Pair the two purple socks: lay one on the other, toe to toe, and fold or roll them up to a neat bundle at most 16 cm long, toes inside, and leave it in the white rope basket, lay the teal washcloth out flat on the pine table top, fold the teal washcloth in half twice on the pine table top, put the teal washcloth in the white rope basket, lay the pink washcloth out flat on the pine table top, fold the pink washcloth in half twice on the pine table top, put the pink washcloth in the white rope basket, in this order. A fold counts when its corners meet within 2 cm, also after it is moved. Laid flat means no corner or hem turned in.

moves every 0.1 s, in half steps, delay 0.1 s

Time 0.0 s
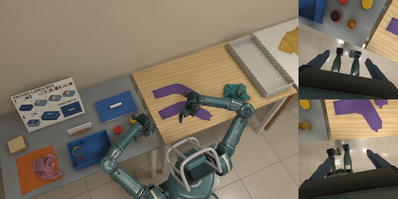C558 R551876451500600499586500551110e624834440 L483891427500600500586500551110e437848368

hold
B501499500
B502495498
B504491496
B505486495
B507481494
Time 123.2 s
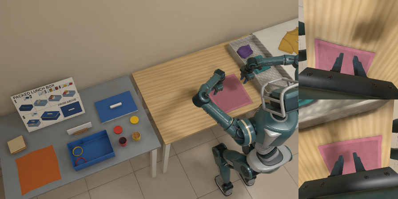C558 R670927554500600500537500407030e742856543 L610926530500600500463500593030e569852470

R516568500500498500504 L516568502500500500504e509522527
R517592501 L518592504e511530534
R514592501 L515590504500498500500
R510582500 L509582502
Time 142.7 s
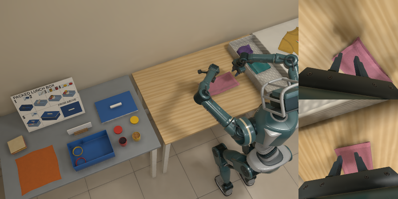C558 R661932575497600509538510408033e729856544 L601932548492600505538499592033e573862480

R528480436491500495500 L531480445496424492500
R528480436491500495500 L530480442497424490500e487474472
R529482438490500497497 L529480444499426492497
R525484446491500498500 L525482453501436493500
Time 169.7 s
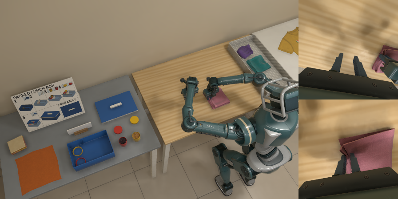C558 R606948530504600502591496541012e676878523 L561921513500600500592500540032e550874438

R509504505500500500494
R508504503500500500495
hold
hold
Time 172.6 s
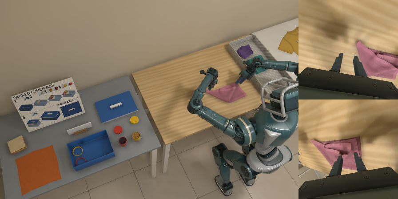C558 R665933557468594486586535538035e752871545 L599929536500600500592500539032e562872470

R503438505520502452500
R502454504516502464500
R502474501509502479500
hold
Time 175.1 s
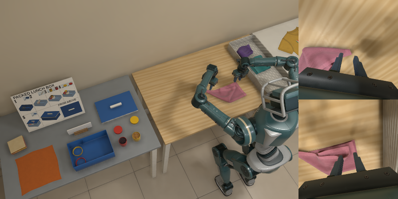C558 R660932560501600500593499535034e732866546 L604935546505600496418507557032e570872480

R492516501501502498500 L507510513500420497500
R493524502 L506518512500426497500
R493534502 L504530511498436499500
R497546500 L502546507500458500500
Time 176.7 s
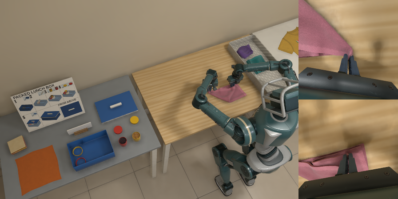C558 R655948559502600501594498534005e725874547 L609950550509600500400509499006e572879483

R500476510499512504490 L499482504494524501490
R498446522497526508500e517472498 L494450511490548503500e522474517
R499420530496536512500e524462496 L486418517489564504500e532460528
R499408533496542515500e527460496 L485400519488572506500
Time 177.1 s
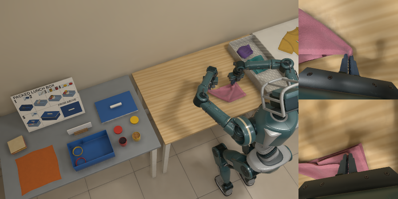C558 R655942562498600499597502523004e727872547 L608943551507600495402508520004e574877485

R500402536498544516500 L484396520488576508500
R498406534499544514500 L485400519490576510500
R497408536500544516500 L482402519491578511500
R497412536502544514500 L484408520491578511500
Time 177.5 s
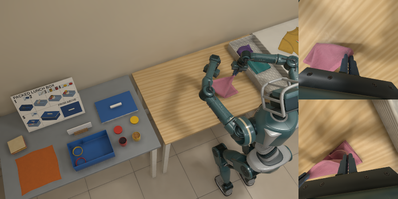C558 R654919570486599501598514488004e733862546 L604920556493599486431506572004e585866491

R499418537502544514500 L484414523493578515500
R496426537503544515500 L486424524496578515500
R493434538506544515500 L484432526499576514500
R493438538506544515500 L483438528499576514500
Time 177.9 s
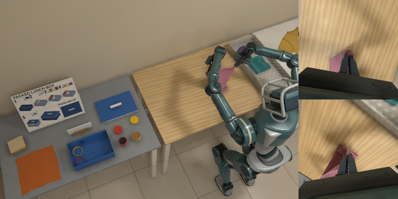C558 R654903578477597509587525458004e735857544 L601903561476597491478504598004e593858493

R493442538507544513500 L483442528500578516500
R493444541508542512500 L483446528503578515500
R493444541508542512500e490468487 L483446528507578513500
R493444541508544512500 L483444528508578512500
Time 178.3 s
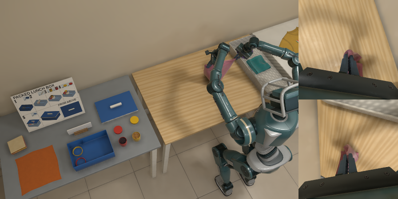C558 R653893585473594521571534438004e734853542 L598893566466594507526503596004e593853492

R493444541511546512500 L485442529510578510500
R493446538513544510500 L485446529510576510500
R495446539514544508500 L484446526511578509500
R498454529511542506500 L488456516511574506500
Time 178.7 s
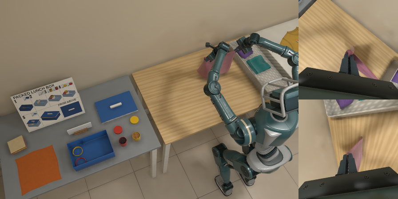C558 R651880594476589538542545421004e729845539 L595880572472589535578501563004e585848484

R511492493500532500500 L502492484500556500500
R523534455489520494500 L520534449489536494500
R534564432482508491500 L532562428482516491500e456514465
R535574423479502491500 L534574422477506490500
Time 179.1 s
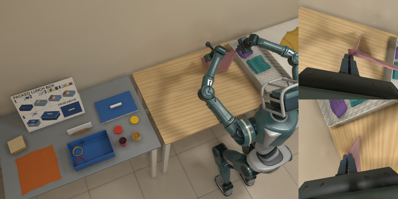C558 R655884588485591537529540413004e731844538 L597884564485591538593500538004e575851477

R532578421479500491500 L534580422477500490500
R533580424479500491500e533512506 L533582424479500491500
R531582425481500492500 L531582425482500494500
R532582428482500494500 L530580427484500495500
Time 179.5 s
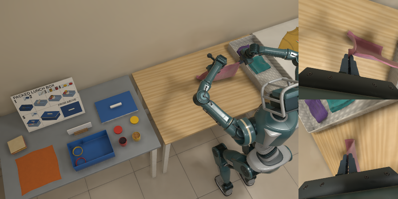C558 R661898574490596526531528409004e738846539 L603898550490596526593500537004e570854473

R530584430484500495500 L532584428485500493500
R530582430485500493500 L530584430483500492500
R529582428485500493500 L529582428483500492500
R529582428485500493500e511524509 L529582428485500493500e484526488
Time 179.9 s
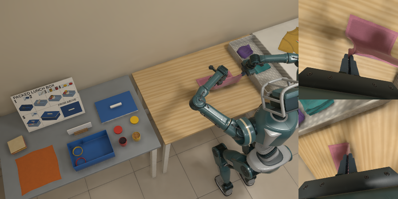C558 R668918557494599514532515407004e744852541 L610917533495599513593500538004e563862468

R530584430483500492500e508524509 L530582430485500493500
R530582430484500495500e505530509 L530582430484500495500
R530582430487500494500e505530509 L530582427487500494500
R531580425488500496500 L531580425490500497500
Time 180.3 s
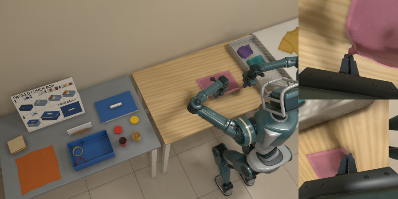C558 R673933543498600505532505406004e746856543 L615933520498600504593500538004e561867467

R532572421 L531572422494500498500
R534560422 L533560424
R532540428498500499500 L530540427
R527516437498500499536 L524516437498500499536
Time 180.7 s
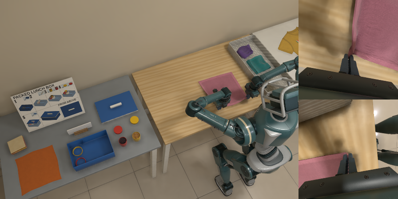C558 R680948525500600501532501405004e746863545 L623947502500600501593500538004e559875465

R519484451e502482494 L504484460
R511458470498500499530 L484458482500496500535
R498442503500498500500 L476442511500472500500e493464474
R485442534500498500510 L479442537500448500514
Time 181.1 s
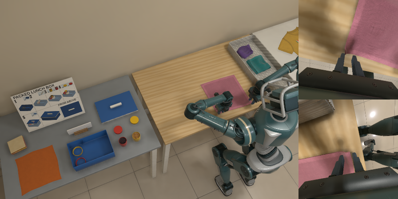C558 R683941519500600500533500406035e748858543 L621941497500600501589500545031e557871459

R479454555 L481454553500430500500
R476470563498498499500 L480470558498424499500
R475478564500496500500 L480480561498422499500
R475482564500496500496 L480482561500422500497
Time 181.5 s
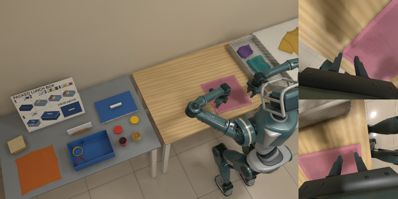C558 R679934530500600500534500406036e749856542 L617934508500600500560500580036e558868461

R475482564e486496502 L481480559502422501500e515484522
R475480564500498500500 L480480561502420501500e515482522
R475480564 L481480559500420500500e517484524
R475480564500496500500 L480482558500422500497
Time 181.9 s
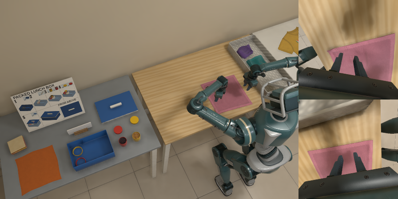C558 R673929545500600500536500407032e745856543 L613929522500600500499500600033e562865467

R481484553 L483484548500434500500
R483488540502498501497 L487488538502450501500
R491494524 L494492521502472501500
L498498509500490500500
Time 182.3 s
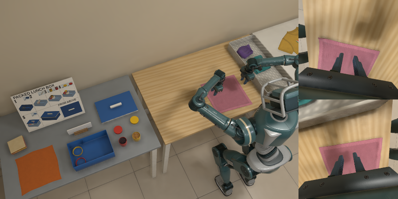C558 R670927554500600500537500407029e743857543 L610926530500600500464500593030e564864470

hold
hold
L501500498
hold
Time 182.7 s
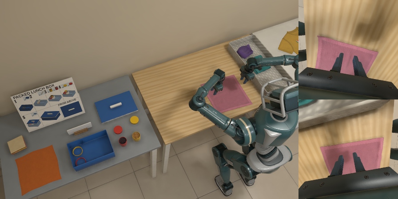C558 R670927554500600500538500407029e742857543 L610926530500600500462500593030e564864470

hold
hold
R503532492500504500503 L498534503500504500503
R507568488500508500504 L496568505500508500500
R510592487498510499500 L495592506500510500500
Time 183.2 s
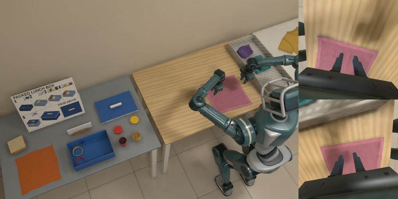C558 R670929554500600500537501407030e742858544 L610928530500600500463500593030e564865470

R509592489500510500500 L497592508500510500500e503536515
R505580491 L498582503
R501560496500502500467 L499560502502502501467
R500534500500500500500 L500534500
